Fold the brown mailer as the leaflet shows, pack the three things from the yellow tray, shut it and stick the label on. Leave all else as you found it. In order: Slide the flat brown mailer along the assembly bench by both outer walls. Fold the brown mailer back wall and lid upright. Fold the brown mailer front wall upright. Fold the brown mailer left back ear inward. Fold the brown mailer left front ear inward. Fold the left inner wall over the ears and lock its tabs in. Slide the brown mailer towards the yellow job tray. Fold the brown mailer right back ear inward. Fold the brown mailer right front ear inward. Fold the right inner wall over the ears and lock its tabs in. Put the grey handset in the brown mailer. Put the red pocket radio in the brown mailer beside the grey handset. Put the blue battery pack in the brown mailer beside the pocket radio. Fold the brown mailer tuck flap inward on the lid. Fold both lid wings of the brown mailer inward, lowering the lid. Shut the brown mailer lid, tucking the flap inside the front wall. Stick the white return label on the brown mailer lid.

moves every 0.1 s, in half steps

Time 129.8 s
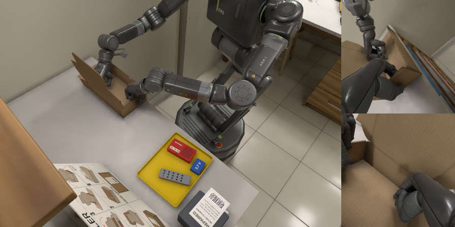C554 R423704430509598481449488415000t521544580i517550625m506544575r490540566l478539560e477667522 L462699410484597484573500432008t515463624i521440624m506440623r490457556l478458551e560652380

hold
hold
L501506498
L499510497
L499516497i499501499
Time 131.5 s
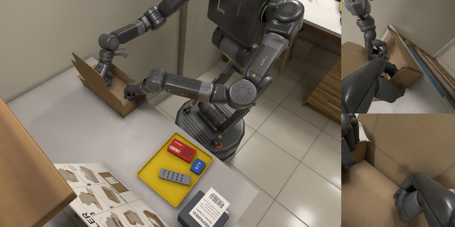C554 R424704431508598481449488415000t521544580i517552626m506544575r490540566l478539560e477667521 L460699410481597482573502431016t515469625i524438625m506438626r490461560l478461559e559653381

Lr500498514
Lr499497514
Lr499497514
Ri499507501 Lr499497515
Lr500498514
Ri499506501 L503536493
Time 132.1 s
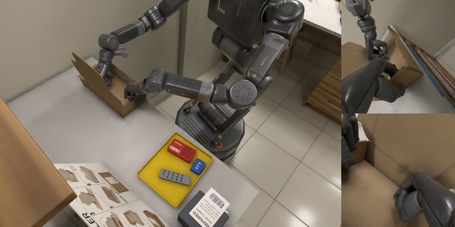C554 R424704431508598481449488415000t521544580i517552626m506544575r490540566l478539560e477667521 L461699410480596482573502431016t515469625i524438625m506438626r490461562l478461559e560653381

L503528493r500497515
L501520492r499497515
L501514492r499496514
Ri499507501 L500514494
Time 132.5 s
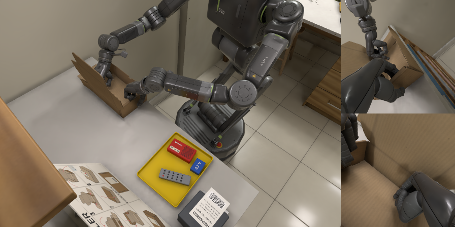C554 R423704430508598481449488415000t521544580i517550625m506544575r490540566l478539560e477667521 L461698409482597483573501432017t515469625i524437625m506438626r490461570l479461559e560653381

Lr499496509
Lm500500499r499497507
Lr499497506
L499518497i500501501r500497505
L499514497r500498504
L499510497m500501500r500498504
